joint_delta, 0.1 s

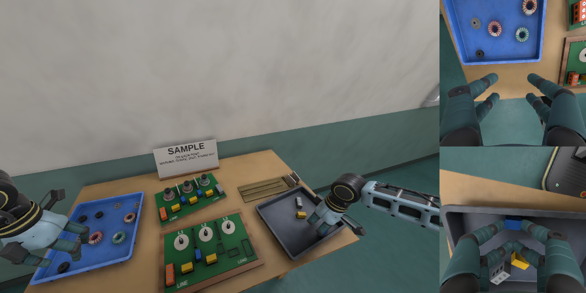R joints 55 98 -78 119 82 -67 -84, 336 -429 28, 0 0 -100, -30 95 0, 19, tips 19 -17 130, 19 18 131, -19 5 126, -19 -5 126. L joints 133 88 -125 131 -84 95 -47, 346 323 176, 0 0 -100, 0 -100 0, 44, tips 19 30 131, 19 -30 131, -19 -30 131, -19 31 131. Torso joints 650. Base. Camera 138 -17 587, 80 -15 -58, -19 -98 0

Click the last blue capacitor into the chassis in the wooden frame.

R510513515512515479496485t500521491i500469484m500484490r500517490 L500500500500500500500501t500500500i500501500m500501500r500500500 B500500500
